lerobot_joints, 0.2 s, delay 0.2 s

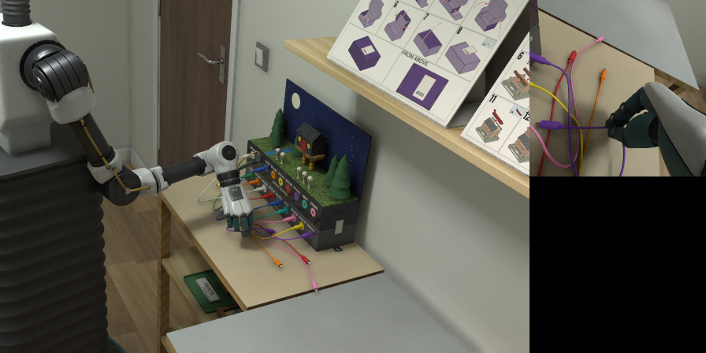R joints 17 3 76 -35 -98 110, 445 -371 44, 15 -6 -99, -37 -93 0, 0, tips 15 41 125, 24 49 125, 7 51 126, -10 40 65, -22 39 59. Torso joints 424. Base. Camera -600 -1553 1067, 60 65 -47, 76 -65 8
{"j1.pos": 17.5, "j2.pos": 3.3, "j3.pos": 76.0, "j4.pos": -34.8, "j5.pos": -97.8, "j6.pos": 110.4, "grip.pos": 0, "thumb_x.pos": 14.5, "thumb_y.pos": 40.5, "thumb_z.pos": 125.3, "index_x.pos": 24.2, "index_y.pos": 48.8, "index_z.pos": 125.3, "middle_x.pos": 6.8, "middle_y.pos": 51.3, "middle_z.pos": 126.1, "ring_x.pos": -9.8, "ring_y.pos": 40.0, "ring_z.pos": 65.1, "little_x.pos": -21.6, "little_y.pos": 39.3, "little_z.pos": 58.7, "t1.pos": 424.0, "forward.pos": 0.0, "left.pos": 0.0, "turn_left.pos": 0.0}

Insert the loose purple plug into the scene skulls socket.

{"j1.pos": 10.7, "j2.pos": 7.5, "j3.pos": 91.2, "j4.pos": -31.3, "j5.pos": -103.3, "j6.pos": 102.3, "grip.pos": 0, "thumb_x.pos": 17.6, "thumb_y.pos": 66.1, "thumb_z.pos": 114.4, "index_x.pos": 20.5, "index_y.pos": 38.0, "index_z.pos": 120.5, "middle_x.pos": 4.9, "middle_y.pos": 40.7, "middle_z.pos": 119.4, "ring_x.pos": -9.7, "ring_y.pos": 40.0, "ring_z.pos": 61.0, "little_x.pos": -20.6, "little_y.pos": 39.9, "little_z.pos": 54.8, "t1.pos": 424.1, "forward.pos": 0.0, "left.pos": -0.2, "turn_left.pos": 0.0}
